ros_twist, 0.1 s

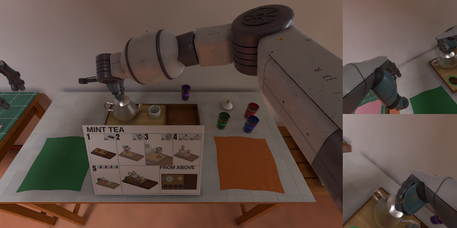R 732 249 185, 3 1 -100, 98 17 3, 11, tips 21 41 153, 29 68 154, 6 77 154. L 557 537 343, -1 -1 -100, -99 -13 1, 70, tips 22 -13 154, 30 -103 154, 6 -103 154. Base. Head 0 49. Camera 135 0 724, 66 0 -75, 0 -100 0

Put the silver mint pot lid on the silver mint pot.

right_twist: {linear: {x: 0.000, y: 0.000, z: 0.000}, angular: {x: 0.00, y: 0.00, z: 0.00}}
right_gripper: {position: 0.033}
right_thumb: {thumb_x: 0.000, thumb_y: -0.014, thumb_z: 0.000}
right_index: {index_x: 0.005, index_y: 0.045, index_z: -0.001}
right_middle: {middle_x: 0.000, middle_y: 0.014, middle_z: 0.001}
left_twist: {linear: {x: 0.000, y: 0.000, z: 0.000}, angular: {x: 0.00, y: 0.00, z: 0.00}}
left_gripper: {position: 0.070}
left_thumb: {thumb_x: 0.000, thumb_y: 0.000, thumb_z: 0.000}
left_index: {index_x: 0.000, index_y: 0.000, index_z: 0.000}
left_middle: {middle_x: 0.000, middle_y: 0.000, middle_z: 0.000}
cmd_vel: {linear: {x: 0.000, y: 0.000}, angular: {z: 0.00}}
head: {pan: 0.00, tilt: 0.00}
